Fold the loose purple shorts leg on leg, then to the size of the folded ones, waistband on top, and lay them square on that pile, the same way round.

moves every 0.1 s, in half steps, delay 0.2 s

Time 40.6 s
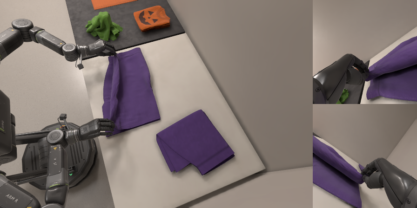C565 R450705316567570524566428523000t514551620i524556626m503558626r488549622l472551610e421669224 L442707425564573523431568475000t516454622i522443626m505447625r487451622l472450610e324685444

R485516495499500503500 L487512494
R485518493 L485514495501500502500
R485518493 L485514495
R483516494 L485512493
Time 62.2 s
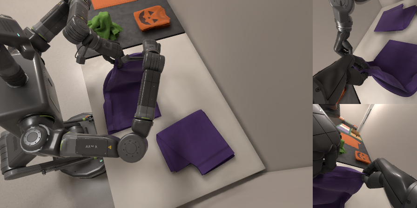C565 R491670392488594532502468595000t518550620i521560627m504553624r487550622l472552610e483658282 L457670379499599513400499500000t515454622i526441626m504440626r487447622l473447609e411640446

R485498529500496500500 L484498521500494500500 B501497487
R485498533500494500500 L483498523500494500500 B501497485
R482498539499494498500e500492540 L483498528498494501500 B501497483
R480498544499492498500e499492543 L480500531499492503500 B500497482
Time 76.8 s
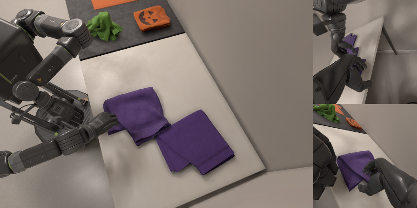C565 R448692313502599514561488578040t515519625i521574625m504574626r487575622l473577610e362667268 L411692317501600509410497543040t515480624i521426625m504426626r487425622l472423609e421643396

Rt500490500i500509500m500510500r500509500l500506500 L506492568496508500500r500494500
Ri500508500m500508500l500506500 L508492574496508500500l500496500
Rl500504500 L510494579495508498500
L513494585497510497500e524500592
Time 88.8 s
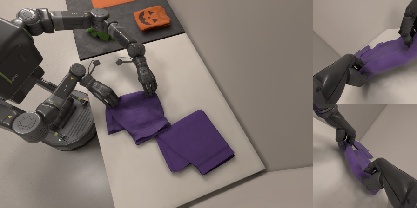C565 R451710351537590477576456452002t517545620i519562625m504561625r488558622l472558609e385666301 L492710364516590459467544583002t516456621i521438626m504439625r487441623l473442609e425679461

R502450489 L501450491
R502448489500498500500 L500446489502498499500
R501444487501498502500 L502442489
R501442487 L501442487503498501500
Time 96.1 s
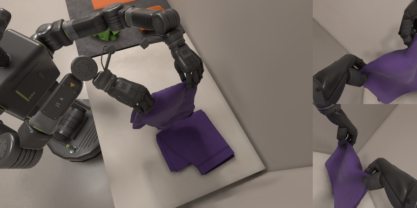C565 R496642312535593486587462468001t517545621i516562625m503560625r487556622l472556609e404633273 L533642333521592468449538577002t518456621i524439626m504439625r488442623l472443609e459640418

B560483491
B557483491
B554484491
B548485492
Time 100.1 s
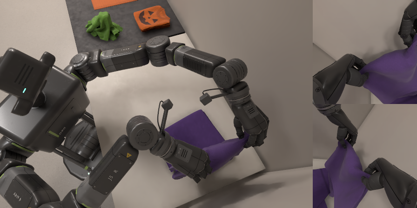C565 R534643267534593484585462463001t517545621i516562625m503560625r487556622l472556609e442633230 L573642285519592467454538580002t518456621i524439626m504439625r488442623l472443609e505640372

hold
hold
hold
hold
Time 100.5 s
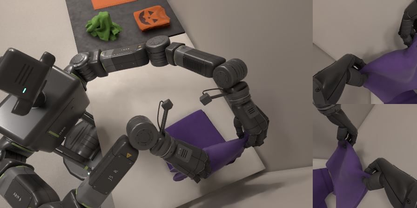C565 R534643267534593484585462463001t517545621i516562625m503560625r487556622l472556609e442633230 L573642285519592467454538580002t518456621i524439626m504439625r488442623l472443609e505640372

hold
hold
hold
R499498496499500496500 L499498498497500499500
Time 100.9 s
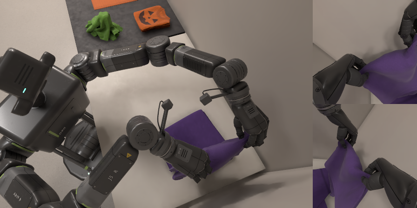C565 R534643267534593484585462463001t517545621i516562625m503560625r487556622l472556609e442633230 L573642285519592467454538580002t518456621i524439626m504439625r488442623l472443609e505640372

R504500494498500494500 L505500496494500496500
R510504492496500491500 L509502495492500495500
R512504491496500489500 L512504493489498493500
R513504489495498487500 L514504491488498492500
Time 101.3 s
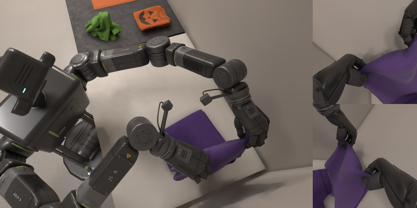C565 R535643266537592483584460463001t517545621i516562625m503560625r487556622l472556609e442633230 L574642284520591465454541579002t518456621i524439626m504439625r488442623l472443609e506640372

R515502488494498485500 L515504490486498492500
R517504487494500483500 L517504487486500490500t502472485
R519506487494500483500 L519506489484500491500
R520508486494500483500 L519508489484500491500r500504499
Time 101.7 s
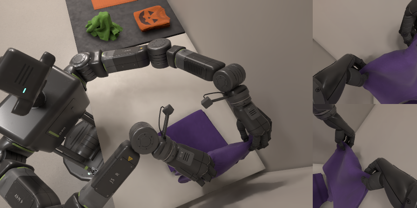C565 R539644264545587481580451466001t517545621i516562625m503560625r487556622l472556609e442636228 L577644282525587458456549575002t518456621i524439626m504439625r488442623l472443609e506644373

R519506487492498484500 L519506489484498491500l500501500
R517506487492498484500 L517506487486498490500t502472484i496523491m500512495
R515504488494498483500 L515504490486498490500
R515504488494500485500 L514504491486500492500
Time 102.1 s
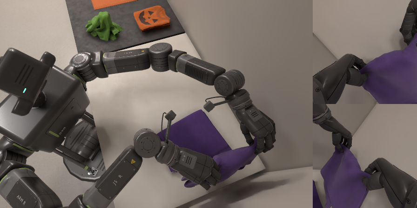C565 R544646261554581477574441469001t517545621i516562625m503560625r487556622l472556609e442639227 L582646280530581449458559569002t518455621i523438626m504439625r487442623l472443609e507649373

R513504489495500487500 L514504493486498492500i500524490r500504499
R512504491496500489500e502508499 L512502493489498493500m501512495
R508502493496498491500 L509502495492498495500
Lt504471484l500501500
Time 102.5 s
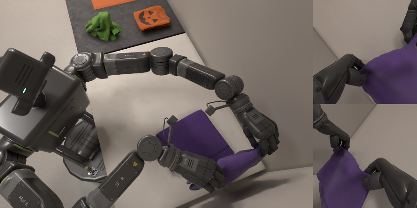C565 R548647259562574474568433471001t517546621i516562625m503560625r487556622l472556609e442642225 L586647278535574442461567563002t516455621i519438626m503439625r487443623l472444609e508654371

hold
R496498500i504476491 L496496500
hold
Rr500498499
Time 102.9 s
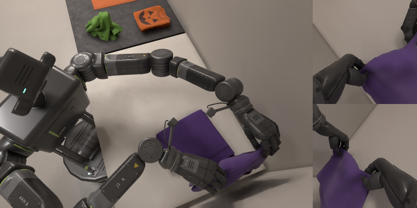C565 R549647258564572474567431473001t517546621i516562625m503560625r487556622l472556609e442643225 L587647277536572441462570561002t516455622i520438626m503439626r487443623l472444609e508656371

Rt500527484l501499500
Rt500528484m502489495
L495494498
hold
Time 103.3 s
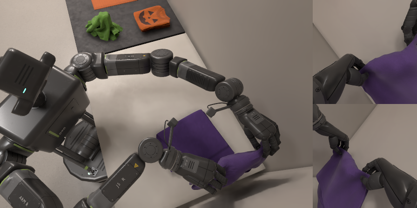C565 R549648258564572474567431473001t521545621i524562626m503560625r487555622l472556609e442643225 L588648277536572441462570561002t516455622i520438626m503439626r487443623l472444609e508656371

hold
hold
hold
hold
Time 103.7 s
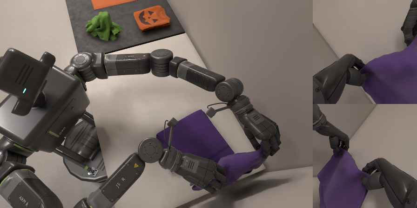C565 R549648258564572474567431473001t521545621i525562626m505560625r487555622l473555609e442643225 L588647277536572441462570561002t516455622i520438626m503439626r487443623l472444609e508656370

hold
hold
hold
hold
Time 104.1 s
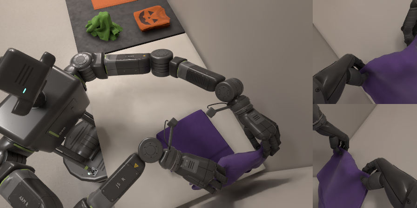C565 R549648258564572474567431473001t521545621i525562626m505560625r487555622l473555609e442643225 L588647277536572441462570561002t516455622i520438626m503439626r487443623l472445609e508656370

hold
hold
hold
hold
hold
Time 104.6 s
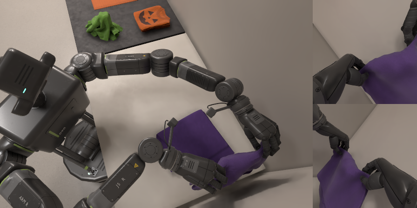C565 R549648258564572474567431473001t521545621i525562626m505560625r487555622l473555609e442643225 L588647277536572441462570561002t516455622i520438626m503439626r487443623l472445609e508656370

hold
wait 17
R496506500 L494506500
R496516501 L494516500
R496524501 L493524503
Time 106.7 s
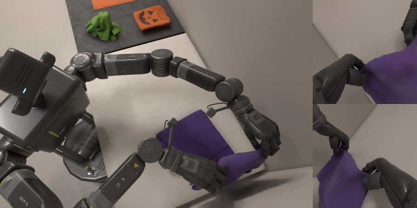C565 R549648258564572474567431473001t521545621i525562626m505560625r487555622l473555609e442643225 L588647277536572441462570561002t516455622i520438626m503439626r487443623l472444609e508656370

R495524504 L493524505
R492526507 L493526509
R489526511 L489524511e498514518
R487524516 L485522516e497512527
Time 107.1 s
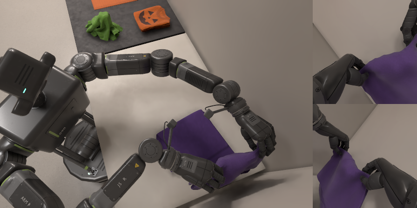C565 R549653259564572474567431473001t521545621i525562626m505560625r487555622l473555609e443646224 L587653278536572441462569561002t516455622i520438626m503439626r487443623l472445609e508659372

R483522523 L483522523e497512533
R480522531 L479522529
R477522534e509506512 L477522534
R477524534 L475522535
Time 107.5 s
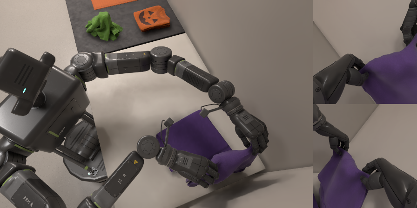C565 R546658263564572474567430473001t521545621i525562626m505560625r487555622l473555609e443648225 L585658281536572441462570561002t516455622i520438626m503439626r487443623l472445609e508661378

R477528534 L477526534
R478534532 L478532532
R480534531 L480534531
R480534531 L478534532
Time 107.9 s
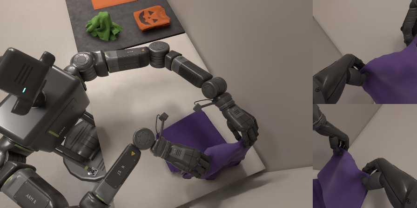C565 R542664270564572474566430473001t521545621i525562626m505560625r487555622l473555609e445650226 L581664288537572441462570561002t516455622i520438626m503439626r487443623l472445609e506664388

R478534534e511514517 L477532534
R477532536501500502500 L477532534503502501500
R477532536501500504500 L477530534
R477532534 L477532534505500502500
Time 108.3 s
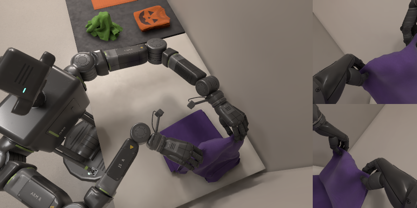C565 R539671276564572474567431473001t521545621i525562626m505560625r487555622l473555609e446654229 L577671295536572441462570561002t516455622i520438626m503439626r487443623l472445609e503668396

R477532534501500504500 L477530534
R478530534501500504500 L476528533503500503500
R480530531501500504500 L477528530503500503500
R480528531501500504500e510510522 L479528529
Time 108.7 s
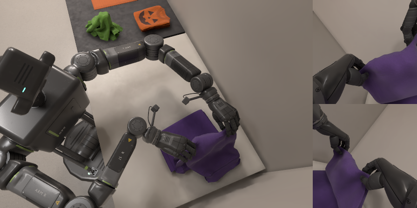C565 R535678283562574474568432472001t521545621i525562626m505560625r487555622l473555609e448657232 L573678302536574442461568563002t516455622i520438626m503439626r487443623l472445609e499670404

R481528529501500504500 L481528529504500500500
R483526528502500506500 L480528527505502502500
R482526526 L482524526
R483524523501500504500 L483524523503500503500
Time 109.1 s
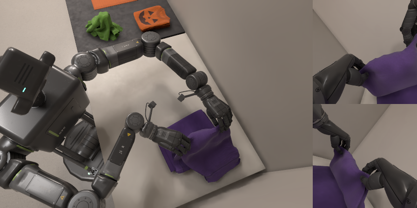C565 R532684290561576475570434471001t521545621i525562626m505560625r487555622l473555609e450660236 L570684308535575444461566564002t516455622i520438626m503439626r487443623l472445609e496671410

R485522523501500504500 L484520521
R485520518 L485520518503500503500
R487518518501500504500e504524516 L487518516
R489516517e503528514 L487516516503500501500
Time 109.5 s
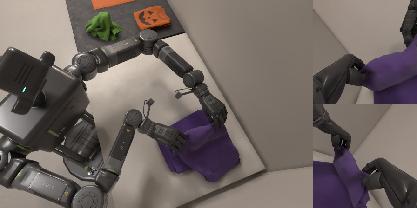C565 R529689294558578476572437470001t521545621i525562626m505560625r487555622l473555609e452663240 L567689313533577446460564566002t516455622i520438626m503439626r487443623l472445609e493672414

R490512512e502528512 L488512513503500501500
R492506507 L492506507503500501500
R494500502502500499500
hold
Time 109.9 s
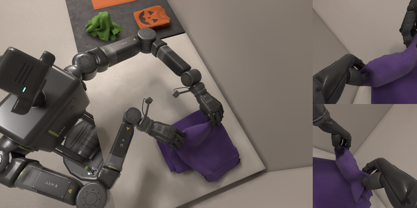C565 R527693297557579476573438470001t521545621i525562626m505560625r487555622l473555609e452668242 L566693316532578447459562567002t516455622i520438626m503439626r487443623l472445609e490673417

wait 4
R500498500 L497498499
hold
hold
L497496499
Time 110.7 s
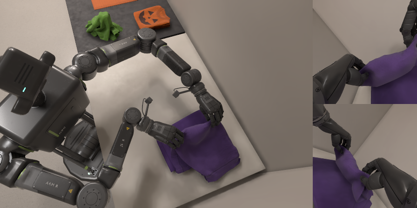C565 R527693298557579476573438470001t521545621i525562626m505560625r487555622l473555609e452669242 L565693317532579447459562567002t516455622i520438626m503439626r487443623l472445609e490673417

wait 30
R494500502 L494500502
R491506505501500502500 L491506505
R489512511 L488510509502500499500
R487514511501500502500 L487512511e492494512
R486516514501500502500 L486516514503500501500
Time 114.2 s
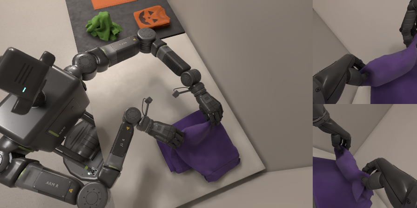C565 R527694298557579477573439470001t521545621i525562626m505560625r487555622l473555609e452669243 L565694317532579447459561567002t516455622i520438626m503439626r487443623l472445609e490673418

R484518515 L484518515
R483520517501500502500 L482518515503500501500
R484522519501500502500e500528517 L483520517503500501500
R484522519501500504500e498538518 L483520517503500503500
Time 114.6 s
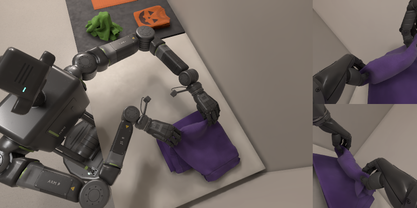C565 R525697301556580477574440469001t521545621i525562626m505560625r487555622l473555609e453671245 L563697319532580448459561568002t516455622i520438626m503439626r487443623l472445609e488672420

R483522517501500504500e497536516 L483522517503500503500
R483520517501500504500 L483520517505500502500
R485518516502500506500 L484518515505500502500
R487516516 L484516515505500502500r502509496
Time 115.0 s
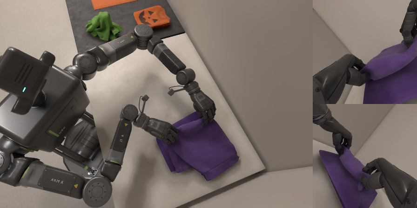C565 R522703305554581477575442469001t521545621i525562626m505560625r487555622l473555609e452678247 L560703324530581450458558569002t516455622i520438626m503439626r487443623l472445609e485672423

R486516514503500503500 L485516512503500503500
R488514513503500503500 L489512511
R491510510 L491510510503500501500r501507497
R494504507
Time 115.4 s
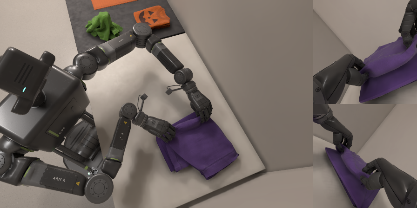C565 R519707308552583478576444468001t521545621i525562626m505560625r487555622l473555609e452680250 L558707327529583452457556571002t516455622i520438626m503440626r488444622l472445609e483672425

hold
hold
hold
hold
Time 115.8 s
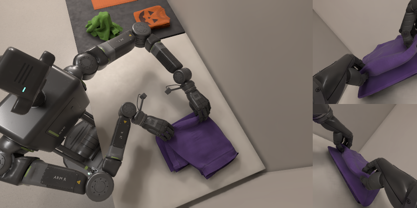C565 R519708309551584479577445468001t521545621i525562626m505560625r487555622l473555609e452682251 L557708328528584453457555572002t517456622i520438626m503440626r488444622l472445609e483672426

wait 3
R496498501501498502500 L496496500
R494498502 L494496502503498501500
R493496505501500502500 L493498505
R492496507 L491498505
R492496507501500502500 L491498505
R493498505 L493496505503500501500
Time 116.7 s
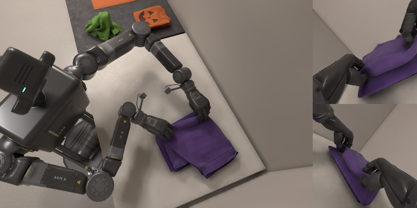C565 R518708310550584479578446468001t521545621i525562626m505560625r487555622l473555609e452682251 L556709329528584454456554572002t517456622i520438626m503440626r488444622l472445609e482671426

hold
hold
hold
Rt499528484 L496496501t503471484r500506497
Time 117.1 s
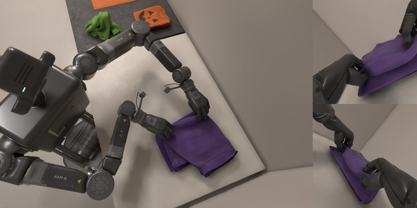C565 R517708311549585479578447468001t521545621i525562626m505560625r487555622l473555609e453682252 L556708330528585455456553572002t517456622i520438626m503440626r488444622l472445609e482671427

R496496500t497518491i496483493m500492497r500501500l499502500 Lt502481490i500518493m501509496r500503498l500498500
R492494501501500502500t495499500i497494498m499499499r500506500l500506500 L494494502t500500499i501507497m501501498r500496499l500493500
R490494502501500504500t494489503i497498499m499501500 L495494504503500501500t499510502i501502499m501500499r500495499
R491494504505500507500t494482503i498505499m500507500r501510499l501508500 L493492505505500502500t498517503i501495500m500494500r500491499l499490500
R493494503505500509500t496489502i498501500m500502500r500502500l500504500 L493492505508500505500t498512502i500498500m500497500r500495500l500496500
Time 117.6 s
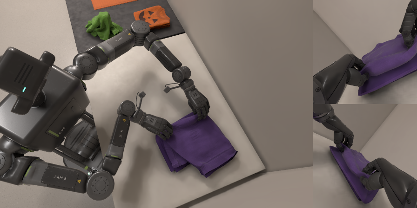C565 R517708311548585479579447467005t519542622i523562626m504561625r487559622l472559609e453682252 L555708330527585455455553572005t517458622i521439626m504439625r487442622l472440609e481671427

R492492501504500509500t497487500i499506500m500506500r500506500l500508500 L493490503508500505500t499513501i500493500m500493500r500493500l501493500
R490492502504500509500t500498500i500501500m500501500r500501500l500504500 L493492505508500505500t500502500i500499500m500499500r500499500l501498500
R490490502504500509500t501495500i500507500m500506500r500507500l500508500 L491490505508500505500t500504500i500494500m500494500r500494500l500493500
R488488502504500509500t501501500i500502500m500502500r500502500l500503500e503490503 L492488507508500505500t500499500i500498500m500498500r500498500l500497500
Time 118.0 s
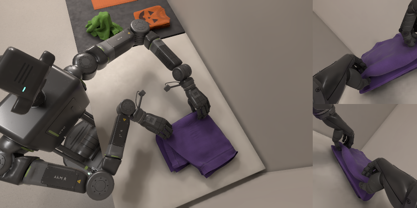C565 R515707312543588482581453466026t514525625i521565626m504566625r487565622l473567609e453682252 L555707332525588459454547575026t515475625i521434626m504434625r487434621l472432609e481669427

R488484502503500507500t501495500i500507500m500507500r500507500l500507500e505480502 L492482507508500504500t500506500i500493500m500493500r500493500l500492500
R484480504t500499500i500501500m500501500r500501500l500501500e507474502 L491480510505500502500t500501500i500499500m500499500r500498500l500499500
R483474506501500504500t500494500i500506500m500506500r500506500l500506500e508466504 L487474511505500502500t500506500i500494500m500494500r500494500l500494500
R481470507502500506500t500499500i500501500m500501500r500501500l500501500e510458503 L487470516505500502500t500501500i500499500m500499500r500499500l500499500
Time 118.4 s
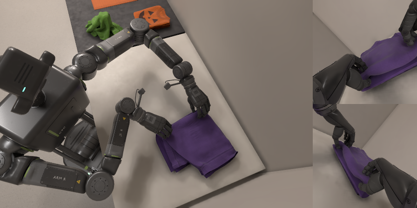C565 R513705313538591484584458465034t515523625i521571626m504571625r487571622l473573610e453680252 L553706334522591464452542577034t515477625i521429626m504429625r487429621l472426609e481668428

R479464508t500494500i500506500m500506500r500507500l500507500e510448503 L487464518505500502500t500507500i500494500m500494500r500494500l500494500
R475462507501500504500t500499500i500501500m500501500r500501500l500501500e508446504 L485462518505500502500t500502500i500499500m500499500r500499500l500499500
R474456510502500506500t500493500i500506500m500506500r500506500l500506500e506442504 L484456519505500502500t500506500i500494500m500494500r500494500l500494500
R473454508502500506500t500499500i500501500m500501500r500501500l500501500e504440505 L481454522505500502500t500501500i500499500m500499500r500499500l500499500
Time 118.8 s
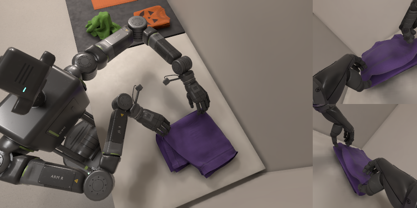C565 R510700314536592485585461465042t515519625i521575626m504575625r487576622l473578610e455672252 L551700337520592467452538579042t515482625i521424626m504424625r487424621l472422610e479666430

R474456503503498507500t500494500i500506500m500506500r500506500l500506500e501442497 L473456525506498504500t500506500i500494500m500494500r500494500l500494500
R474462499504494509500t500490500i500510500m500510500r500510500l500510499e498444488 L466460528507494506500t500511500i500490500m500490500r500490500l500490499
R473466497504492511500t500489500i500511500m500511500r500511500e494448485 L463464531508492505500i500489500m500489500r500489500l500490499
R473470495504494509500e493448486 L461468532508494505500m500493500
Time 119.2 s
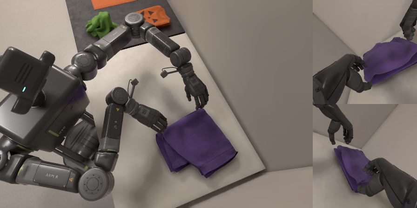C565 R505692316532594487587466465051t515514625i521580626m504580626r487580622l472583610e455661253 L547692342518594471450534580051t514486625i521420626m504420625r487419622l472417610e476663432

R473472495504494509500l500502499e491448488 L461470532508494505500
R473474495504494511500l500501500e490450485 L459474534508492505500
R473476497504492511500e488452485 L461476534508492505500
R473478495504492509500e486452486 L460478536507494506500
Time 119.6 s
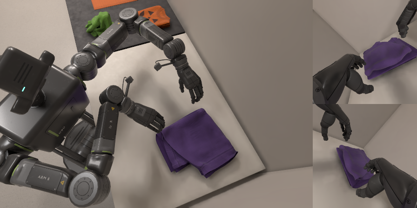C565 R500687315526596491591472468070t515505625i521589626m504589625r487590622l473590609e454650249 L540686349516596477445528579069t514495625i521411626m504411625r487410622l472409608e470660436

R471482496504492509500e485452489 L458480537507494506500
R471482496504494511500e485456489 L459482539507494506500
R471484496502494512500e487466488 L459484539508494505500
R473486495502492510500e488472490 L461488538507494506500
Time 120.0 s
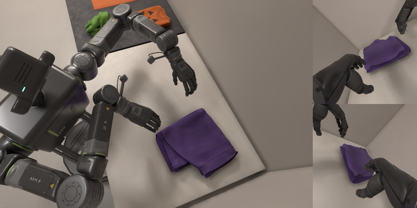C565 R494683315520598494594480473070t515504625i521589626m504589625r487590622l472592608e451641246 L532683356514597482440522577070t514495625i521411626m504411625r487410621l472409608e463658440

R480490497502494506500e493486492 L476492526
Re496492495 L489496511503498501500
R497498499
hold
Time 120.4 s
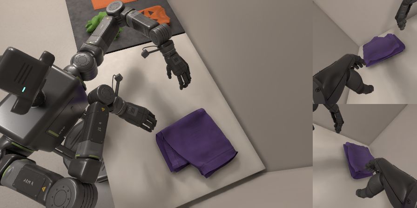C565 R490681315514599497596485476070t515504625i521589626m504589625r487590622l472592608e449635243 L526681363511598486437518575070t514495625i521410626m504411625r487410621l472409608e456657444

hold
hold
hold
hold
